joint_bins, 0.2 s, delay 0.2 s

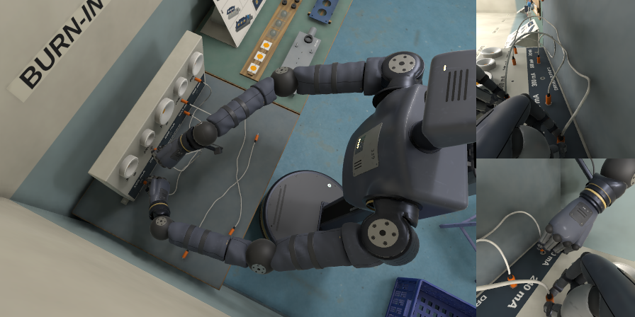R joints 64 2 -71 61 28 -48 -35, 720 72 144, 74 -28 -60, 20 96 -21, 1, tips 15 35 124, 16 57 126, 7 45 65, -10 42 58, -21 41 53. L joints 48 19 -30 41 96 -54 -141, 740 172 55, 76 -20 -61, 20 98 -7, 1, tips 15 -36 124, 16 -58 126, 7 -45 65, -10 -42 59, -21 -41 53. Torso joints 733. Base. Camera 429 367 1105, 2 -34 -94, -97 -24 6

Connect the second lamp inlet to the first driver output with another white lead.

128 128 128 126 129 129 127 0 128 128 128 128 128 128 128 128 128 128 128 128 128 128 128 130 127 128 125 128 128 126 0 127 127 128 128 128 128 128 128 128 128 128 128 128 128 128 128 128 128 128
